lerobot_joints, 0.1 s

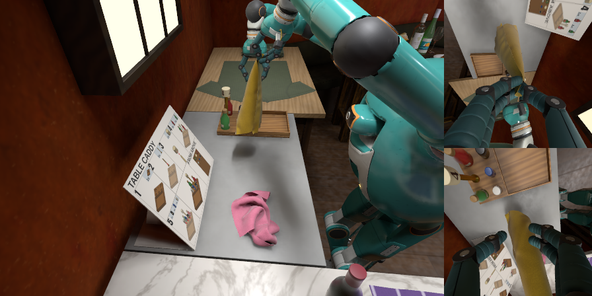R joints 98 75 -59 92 108 -101 -122, 486 -266 305, -1 14 -99, -97 24 4, 34, tips 0 -27 145, 12 25 146, -12 25 146. L joints 135 40 -76 86 -71 71 81, 462 -116 438, 33 -41 -85, 94 8 32, 0, tips 0 6 146, 12 -1 146, -12 -4 148. Torso joints 463. Base. Camera 484 718 711, 11 -78 -61, -99 -11 -4
{"right_j1.pos": 97.9, "right_j2.pos": 74.6, "right_j3.pos": -58.6, "right_j4.pos": 91.9, "right_j5.pos": 108.4, "right_j6.pos": -101.3, "right_j7.pos": -122.0, "right_grip.pos": 27, "right_thumb_x.pos": 0.0, "right_thumb_y.pos": -26.6, "right_thumb_z.pos": 145.2, "right_index_x.pos": 11.5, "right_index_y.pos": 25.2, "right_index_z.pos": 146.4, "right_middle_x.pos": -11.5, "right_middle_y.pos": 24.6, "right_middle_z.pos": 146.4, "left_j1.pos": 134.8, "left_j2.pos": 40.0, "left_j3.pos": -76.4, "left_j4.pos": 86.3, "left_j5.pos": -70.8, "left_j6.pos": 71.3, "left_j7.pos": 81.3, "left_grip.pos": 0, "left_thumb_x.pos": 0.0, "left_thumb_y.pos": 6.1, "left_thumb_z.pos": 145.7, "left_index_x.pos": 11.5, "left_index_y.pos": -1.1, "left_index_z.pos": 146.4, "left_middle_x.pos": -11.5, "left_middle_y.pos": -3.5, "left_middle_z.pos": 147.9, "t1.pos": 463.5, "forward.pos": 0.0, "left.pos": 0.0, "turn_left.pos": 0.0}

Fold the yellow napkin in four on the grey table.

{"right_j1.pos": 97.9, "right_j2.pos": 74.6, "right_j3.pos": -58.6, "right_j4.pos": 91.9, "right_j5.pos": 108.5, "right_j6.pos": -101.3, "right_j7.pos": -122.0, "right_grip.pos": 27, "right_thumb_x.pos": 0.0, "right_thumb_y.pos": -26.6, "right_thumb_z.pos": 145.0, "right_index_x.pos": 11.5, "right_index_y.pos": 25.8, "right_index_z.pos": 146.8, "right_middle_x.pos": -11.5, "right_middle_y.pos": 24.7, "right_middle_z.pos": 146.3, "left_j1.pos": 134.9, "left_j2.pos": 39.9, "left_j3.pos": -76.4, "left_j4.pos": 86.3, "left_j5.pos": -70.8, "left_j6.pos": 71.4, "left_j7.pos": 81.3, "left_grip.pos": 0, "left_thumb_x.pos": 0.0, "left_thumb_y.pos": -9.9, "left_thumb_z.pos": 137.8, "left_index_x.pos": 11.5, "left_index_y.pos": 10.7, "left_index_z.pos": 141.1, "left_middle_x.pos": -11.5, "left_middle_y.pos": 10.6, "left_middle_z.pos": 141.3, "t1.pos": 463.4, "forward.pos": 0.0, "left.pos": 0.0, "turn_left.pos": 0.0}
